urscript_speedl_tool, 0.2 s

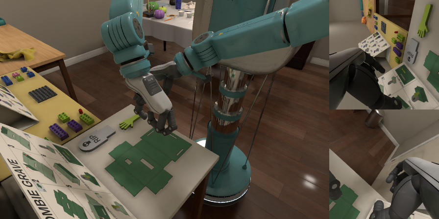R -35 340 357, -19 98 3, 73 16 -67, 28, tips 16 17 107, 16 77 107, 6 44 74. L -57 344 468, -48 68 -55, 75 0 -66, 44, tips 15 -7 125, 15 -87 125, 6 -44 74. Base. Camera 1337, -1 62 78, 100 1 0

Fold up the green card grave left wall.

speedl(in_tool([0.010, 0.015, 0.084, 0.00, 0.00, 0.00]), a=5) # right
rq_move(179) # right
set_thumb([0.000, 0.000, 0.000]) # right
set_index([0.000, 0.000, 0.000]) # right
set_middle([0.000, 0.000, 0.000]) # right
speedl(in_tool([0.063, 0.000, 0.059, 0.00, 0.00, 0.00]), a=5) # left
rq_move(138) # left
set_thumb([0.000, 0.000, 0.000]) # left
set_index([0.000, 0.000, 0.000]) # left
set_middle([0.000, 0.000, 0.000]) # left
set_base([0.000, 0.000, 0.00])
